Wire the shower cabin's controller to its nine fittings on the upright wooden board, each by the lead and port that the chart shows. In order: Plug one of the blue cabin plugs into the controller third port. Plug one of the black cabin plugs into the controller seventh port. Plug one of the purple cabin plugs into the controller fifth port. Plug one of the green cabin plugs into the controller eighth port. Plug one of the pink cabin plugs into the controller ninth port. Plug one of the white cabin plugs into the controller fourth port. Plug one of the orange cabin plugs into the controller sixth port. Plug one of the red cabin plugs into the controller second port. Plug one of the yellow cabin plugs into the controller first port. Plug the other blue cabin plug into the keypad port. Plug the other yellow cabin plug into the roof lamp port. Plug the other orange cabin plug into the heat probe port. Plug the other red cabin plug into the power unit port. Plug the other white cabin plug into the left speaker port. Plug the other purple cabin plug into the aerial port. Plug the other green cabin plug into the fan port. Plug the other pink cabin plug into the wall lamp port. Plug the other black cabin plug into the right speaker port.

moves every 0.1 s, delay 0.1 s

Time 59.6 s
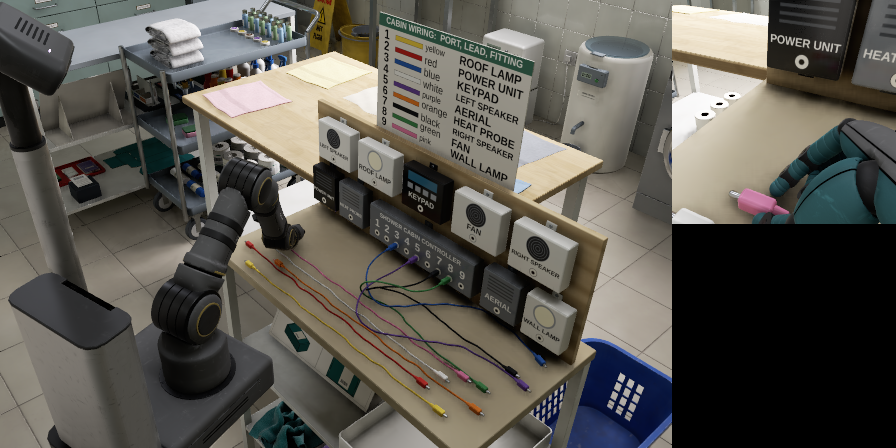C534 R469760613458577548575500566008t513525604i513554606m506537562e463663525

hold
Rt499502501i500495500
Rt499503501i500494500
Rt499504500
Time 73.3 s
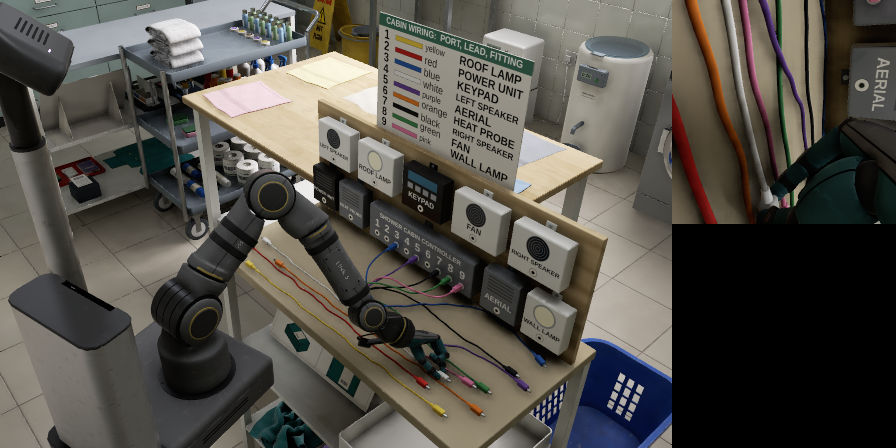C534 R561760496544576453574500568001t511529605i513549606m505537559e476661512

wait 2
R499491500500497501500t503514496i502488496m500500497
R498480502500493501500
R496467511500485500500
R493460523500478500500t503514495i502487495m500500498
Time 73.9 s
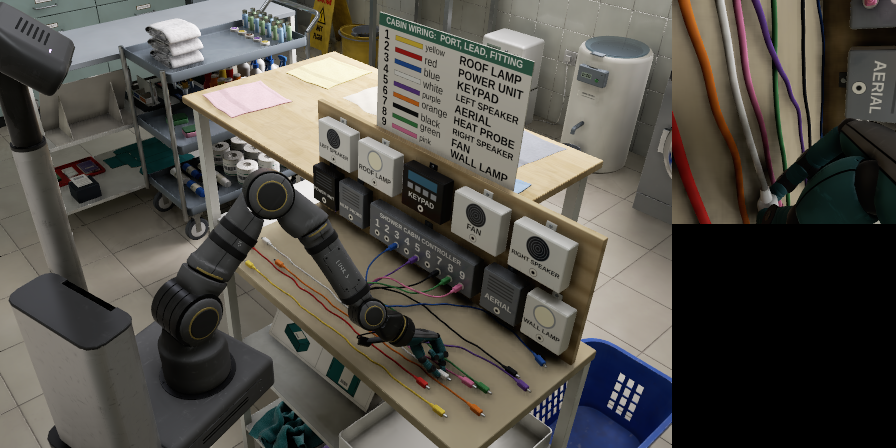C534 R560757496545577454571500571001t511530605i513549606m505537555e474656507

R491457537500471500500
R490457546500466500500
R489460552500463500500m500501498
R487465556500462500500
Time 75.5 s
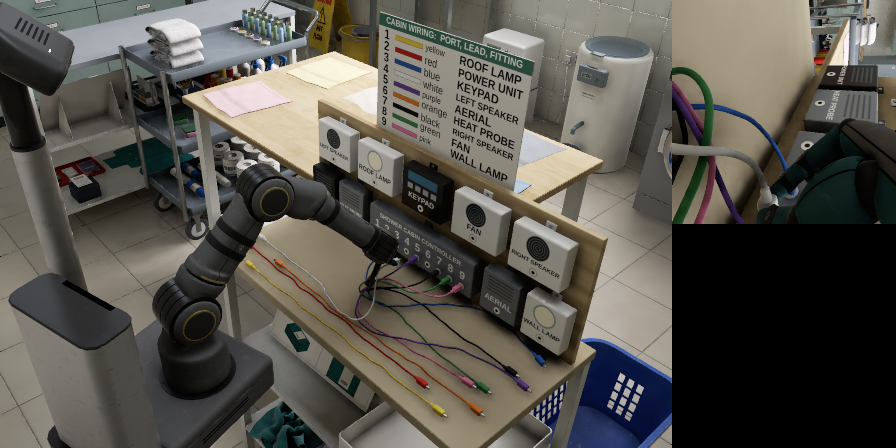C534 R538744573552577538440500580001t511530605i513549606m505538552e478660507

R511506515500494500500
hold
hold
hold
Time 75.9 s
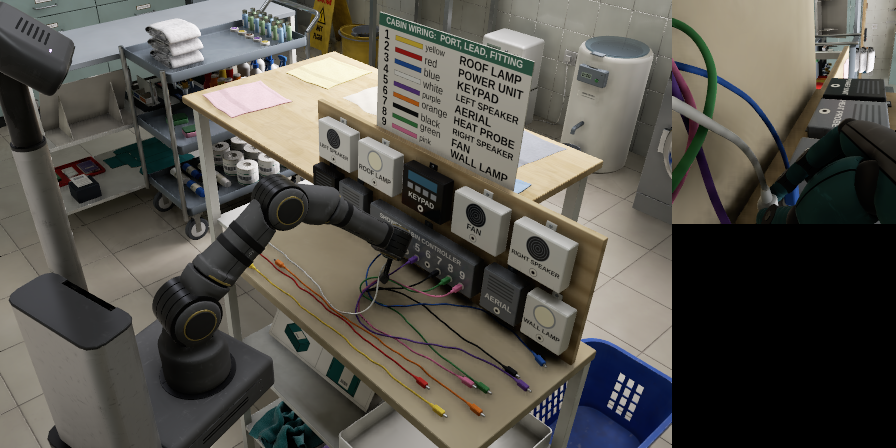C534 R541747579548577542434500575001t511530605i513549606m505538552e481664510

hold
R502499499
R504497499
R505497500
R505498501
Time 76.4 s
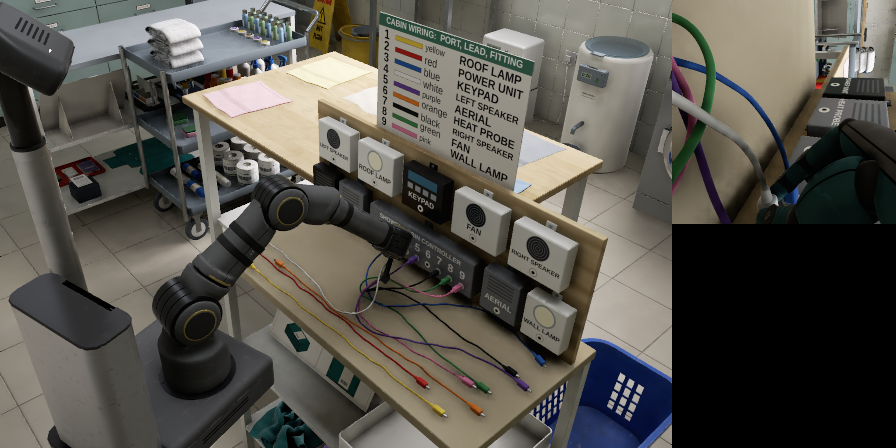C534 R542746579548577542435500576001t511530605i513549606m505538552e481665510

R504499503
R505500504
R504500504
R504500504
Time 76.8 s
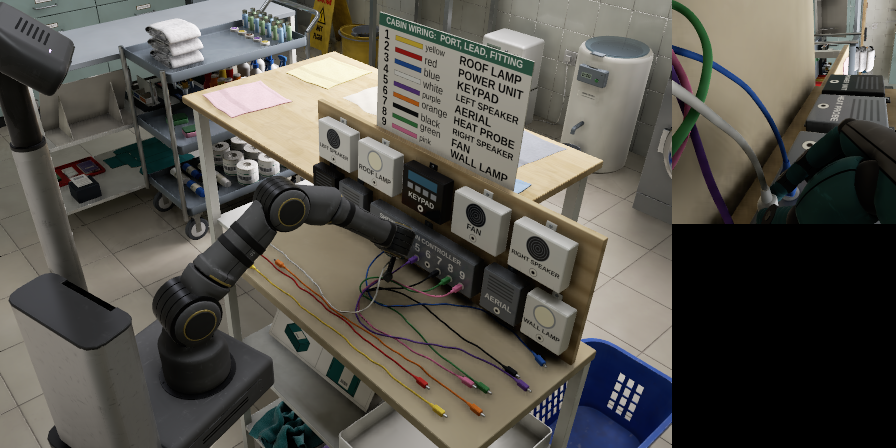C534 R543746580548577542434500576001t511530605i513549606m505538552e482666511

hold
hold
hold
R504500503500497500500t502517494i503485494m500500501
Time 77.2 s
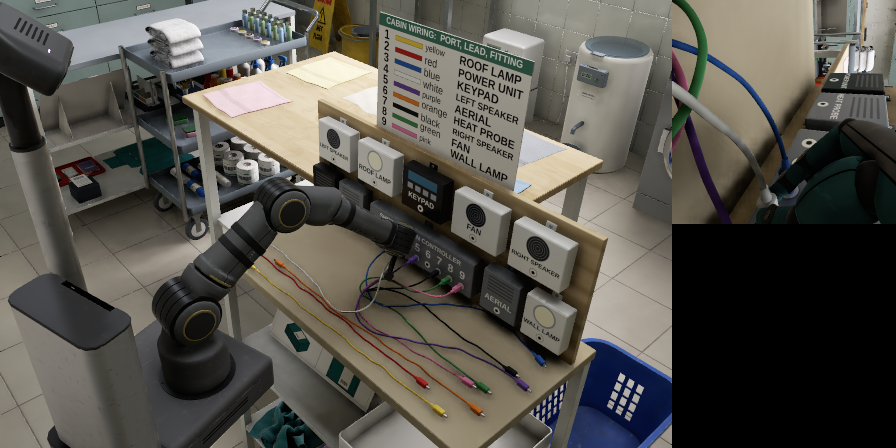C534 R544746580548577542434500575001t512530605i513549605m505538552e482666511

R505501503500494500500t504527488i505476488
R506501504500492500500t505533483i506471483
R505501503500493500500i505471483
R504500503500495500500i506471483
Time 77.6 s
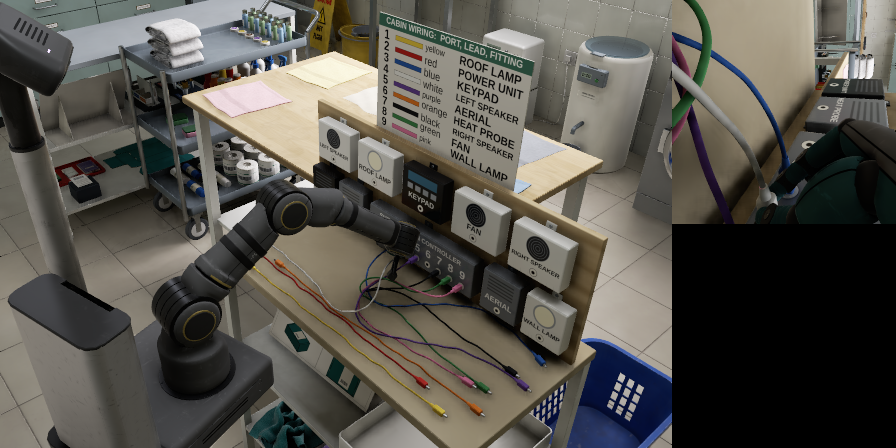C534 R544746581546577544431500572000t512530605i514548605m505538553e483668511

hold
hold
R503501503
hold
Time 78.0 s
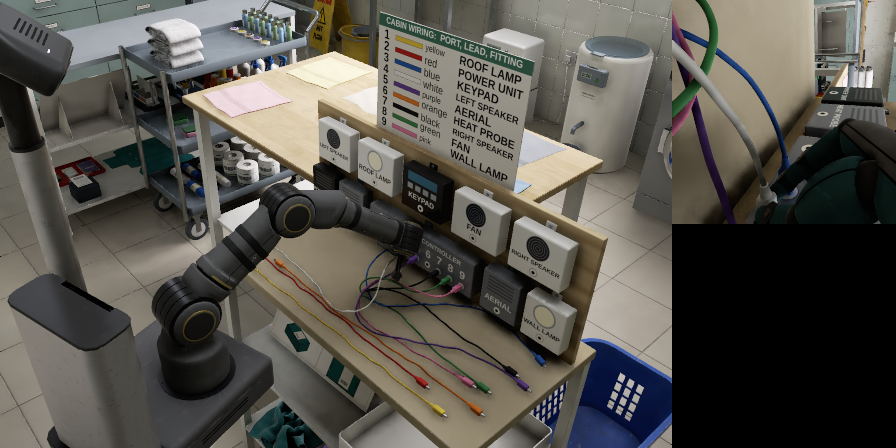C534 R544746581544577546428500569000t513530605i514548605m505538553e484670511

hold
R504501504501499500500
R505501506501497500500
R507501507501495500500
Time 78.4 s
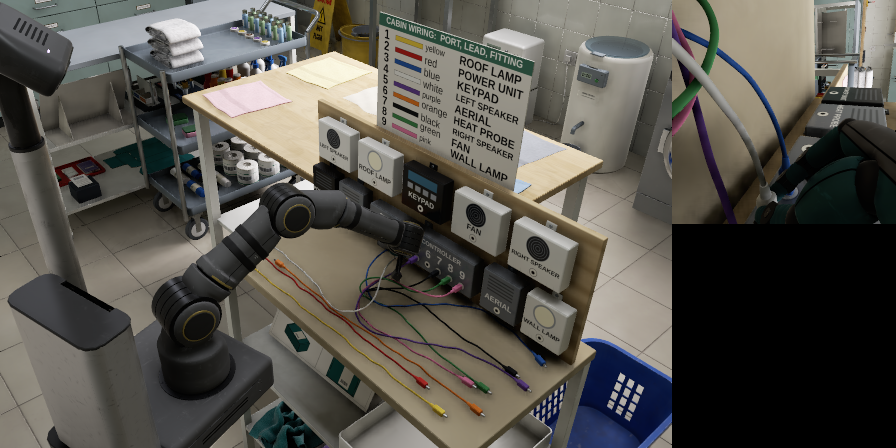C534 R544746581544577546427500569000t513530605i514548605m505538553e485670512

R508501507500494499500t502532483m500500499
R509501506500495499500
R507501505
hold
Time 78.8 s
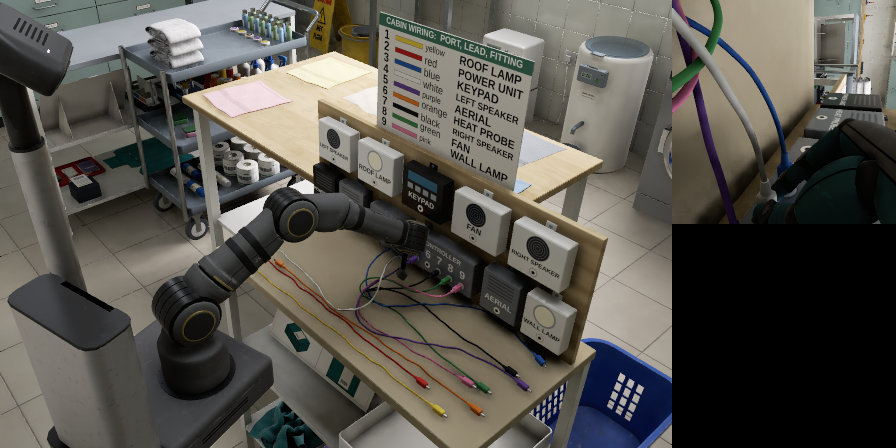C534 R545746582541577549423500564000t515531605i513548605m505538553e486673512

R506501505
Rt498531483i506470482
hold
hold
R502501502t498516494i503483493
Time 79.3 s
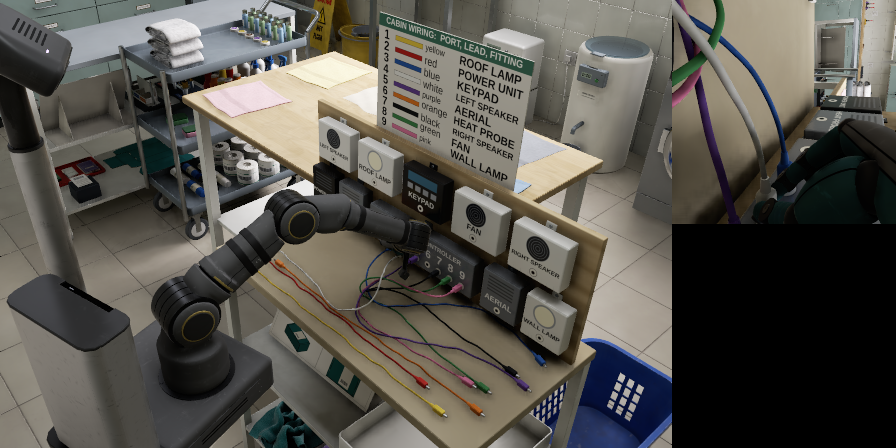C534 R546746582541577549423500564000t516531604i514549605m505538552e486674512

R499500499t500499500i500499500
R498501498i498500500
R498501498500499500500t499498500i495501499
Rt500498500i498501499
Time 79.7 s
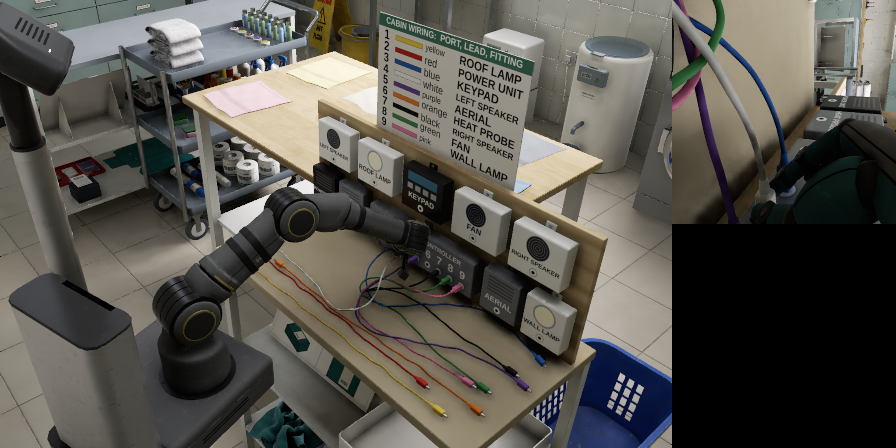C534 R545746582541577549423500564003t516529605i514551606m505538552e486672512

Rt500498500i499502499
Rt499495500i499504500m500499504
Rt498496500
R497496497i500501500m500499507
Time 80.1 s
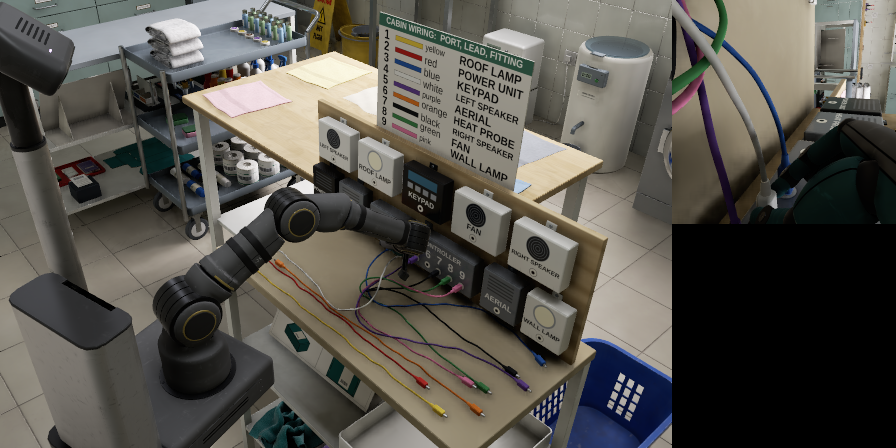C534 R545746582541577550423500563008t515525605i513555605m505537555e486672512

R493489491500501500500t498499500m500500504
R492482479500506500500
R495480463500513500500m500500502
R501481448500523500500
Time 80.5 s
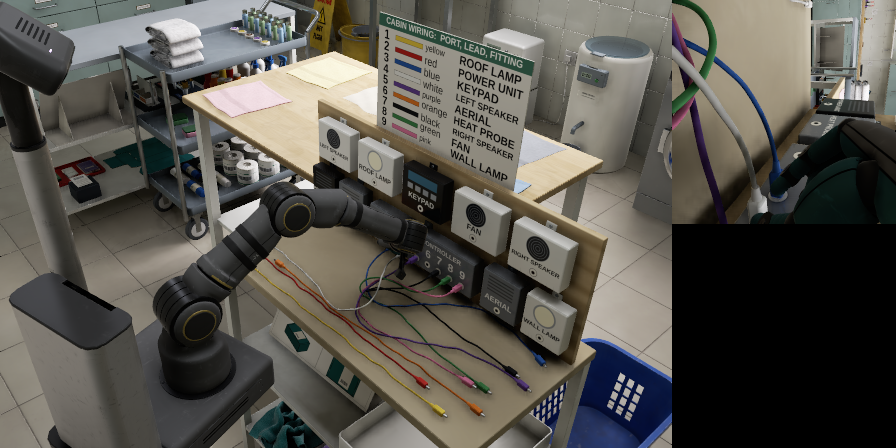C534 R544741576543577548426500567009t513524605i513555605m505537559e483665509

R508485436500531500500m500500502
R514488429500537500500m500500502
R517490426499539501500
R518492425499540501500m500500502
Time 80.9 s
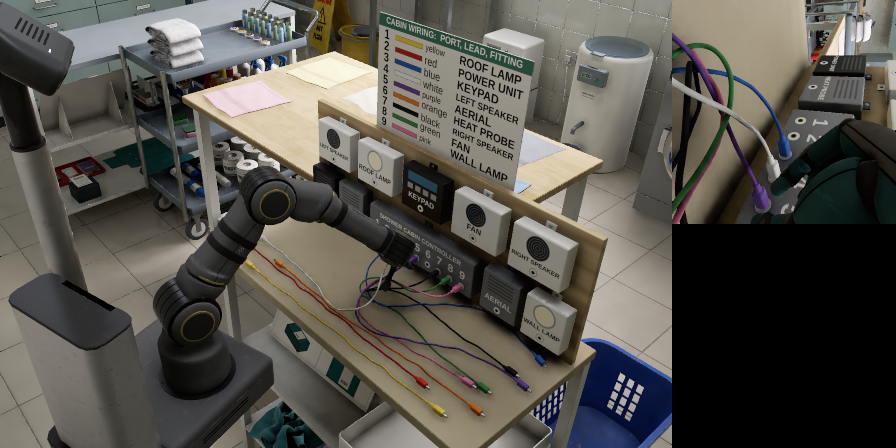C534 R548737554558576529456500590009t513524605i513555605m505536561e475653500

R519493425499540501500
R520495423500540500500
R521498422500540500500
R521501421499539500500
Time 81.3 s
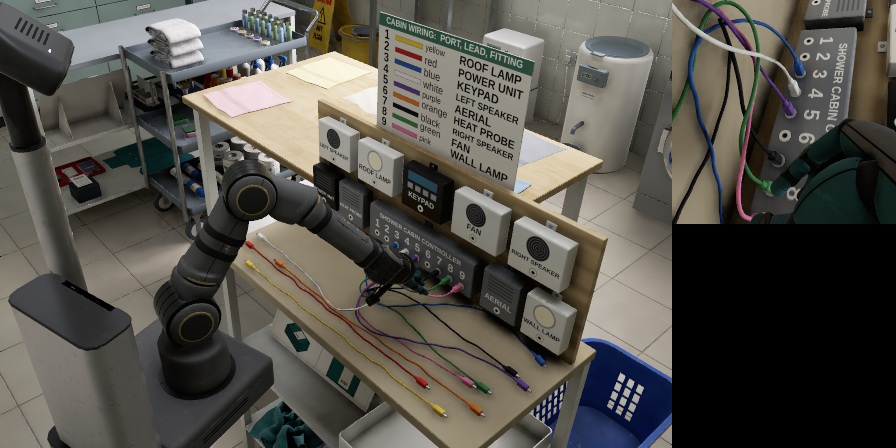C534 R556735529564577501499499600009t513524605i513554605m506536563e469647493

R521505421499538500500
R521508420499537500500
R522511420499537500500
R523513420499536500500
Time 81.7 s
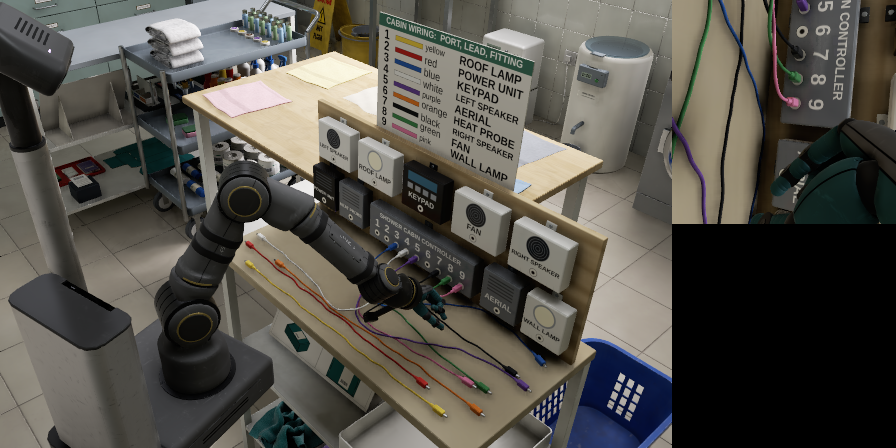C534 R563737506560577478535500594009t513524605i513554605m506536563e469647491

R523514421499536500500
R522519429500532500500
R521527444500526499500
R518533464499517499500
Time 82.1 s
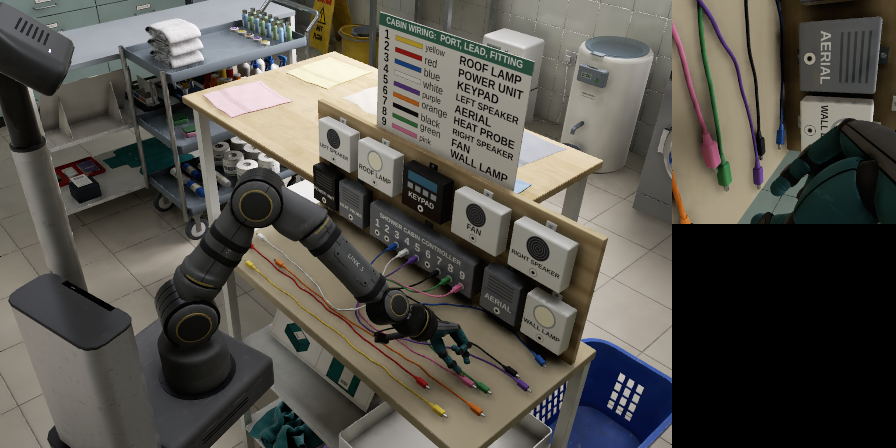C534 R570742481547577457568500574009t513524605i513554605m506536563e474650491

R514532483499509499500
R509524496499504499500
R504514501
hold
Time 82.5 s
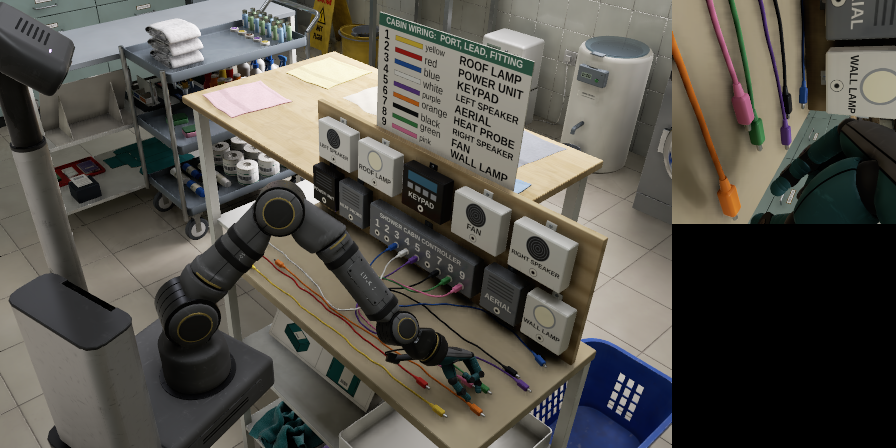C534 R574752474542577451576500565009t513524605i513554605m506536563e484659497

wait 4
R500500501
hold
hold
hold
R501506500
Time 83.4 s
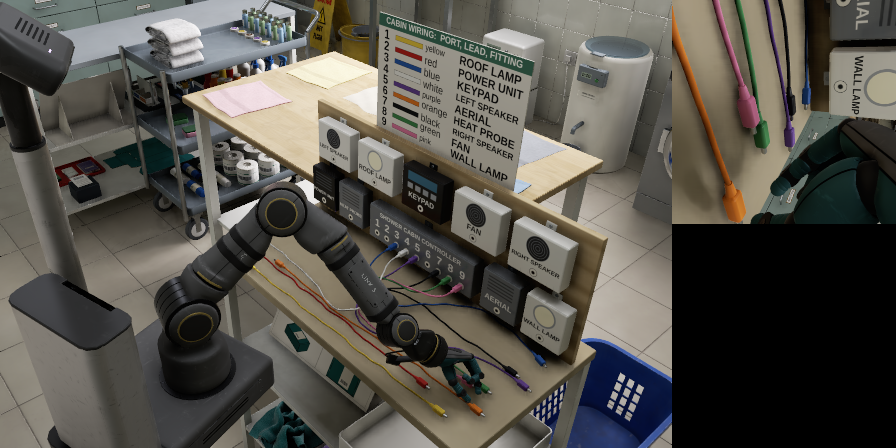C534 R574753475542577451576500565009t513524605i513554605m506536563e484660497

R502513499
R502519499
R502520498
R502516499e508513507
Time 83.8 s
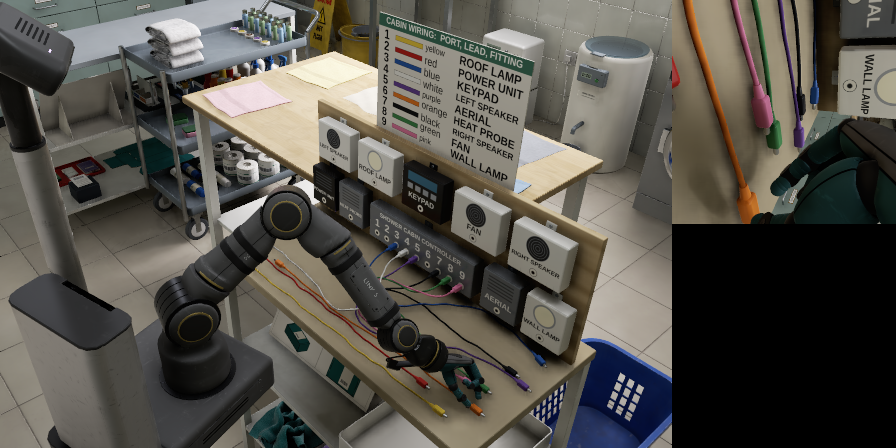C534 R575758474542577451576500565009t513524605i513554605m506536563e486663499

R501511499e505510506
hold
hold
hold
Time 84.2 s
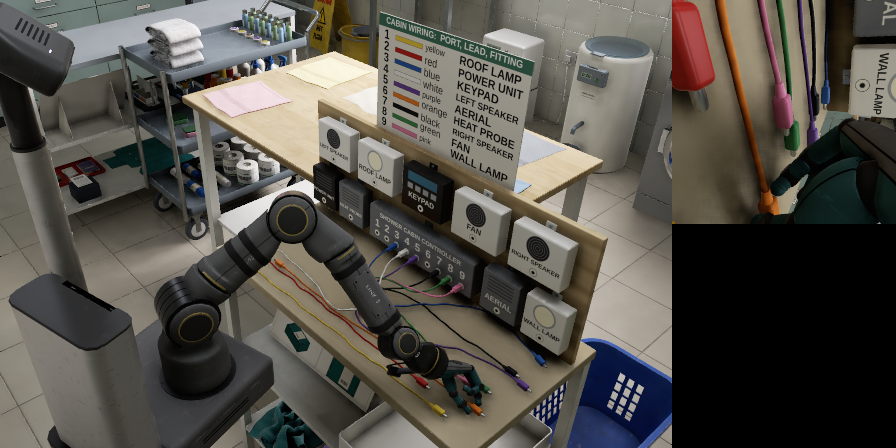C534 R575760474542577451576500565009t513524605i513554605m506536563e488666500

Rt500503500i500498500
Rt500505500i500495500
Rt500505500
Rt500505500i500495500
Rt501505500i501494500
Rt500502499i500497499
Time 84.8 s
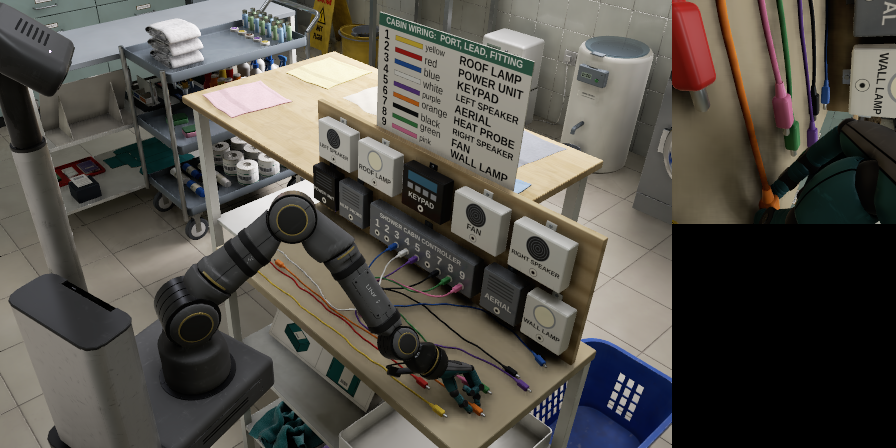C534 R575760474542577451576500565003t512528605i513551606m506536563e488666500

Rt501505498i501494498m500500499
Rt501509496i502490496m500500497
Rt501510496
Rt501510497i502489496m500500497
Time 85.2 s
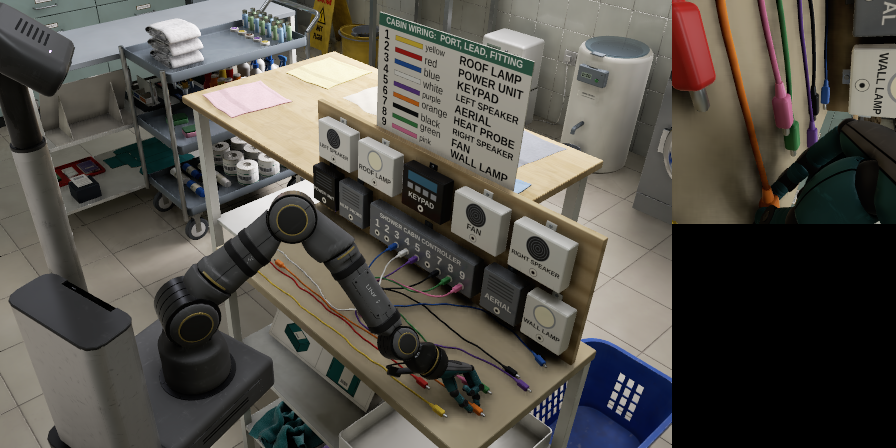C534 R575760474542577451576500565001t513530604i513550606m506537561e488666500

Rm500500497
hold
Rm500500497
hold
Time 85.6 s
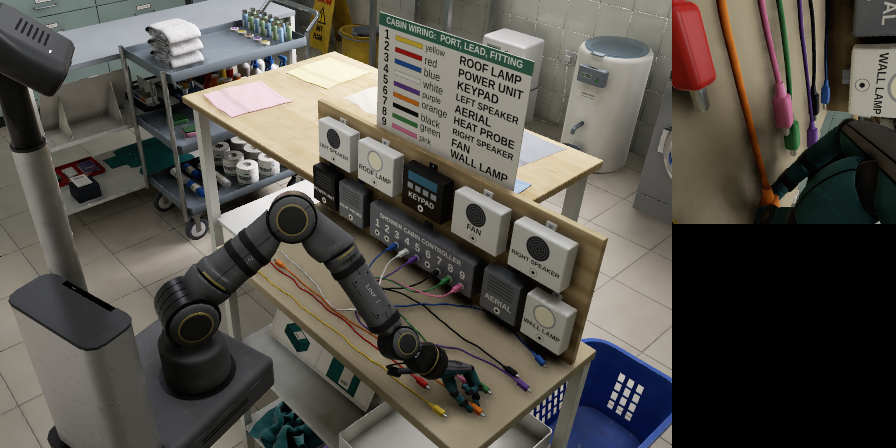C534 R575760474542577451576500565001t513530604i513550605m506537557e488666500

hold
R499490501500497500500t501511497i502489496m500500498
R498479503500493500500m500500498
R495466514500485500500t501509497i501491497m500500498
R492459527500477500500t501506498i501494498m500501498
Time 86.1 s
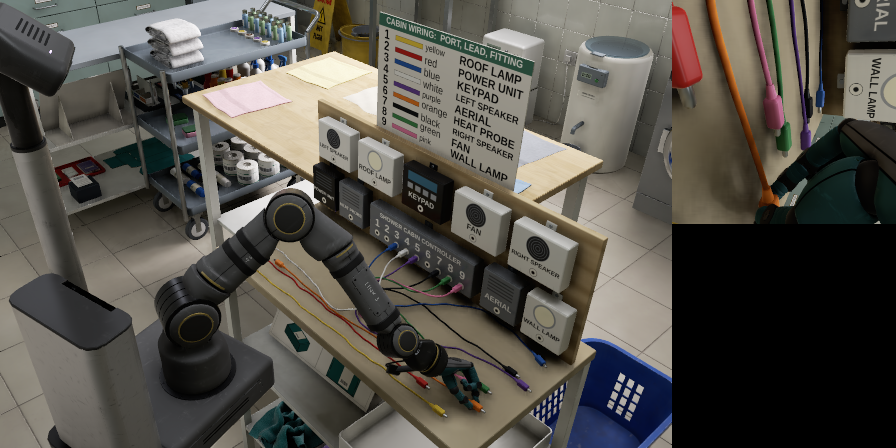C534 R575757474544576453573500568001t513530604i514549605m506537555e487664499

R490456542500469501500t501504499i501495499m500501499
R488456553500463501500t501506498i501494498
R486459560500460501500t501507498i501493498
R484464565500459500500t501509497i501491497
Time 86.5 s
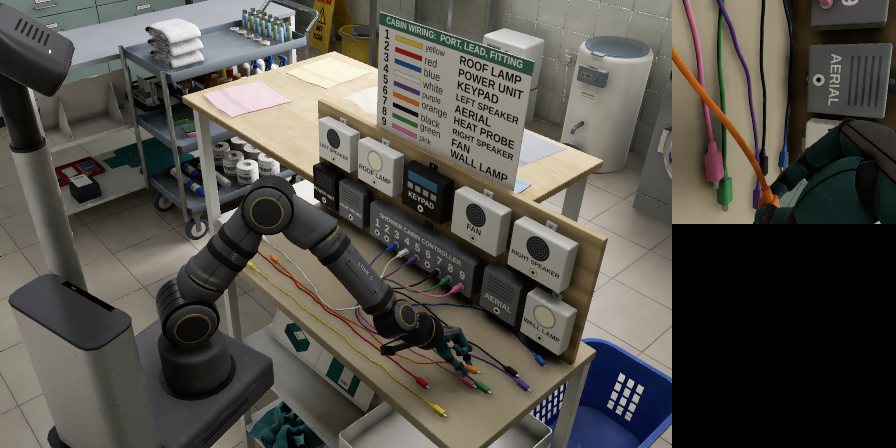C534 R571741490558576473542500591002t513529604i514550605m506538554e477652490

R482473571501460500500t501510497i501491497
R479483575501460501500t501511496i501489496m500500499
R477495578501462501500
R475504579500464501500i502489496
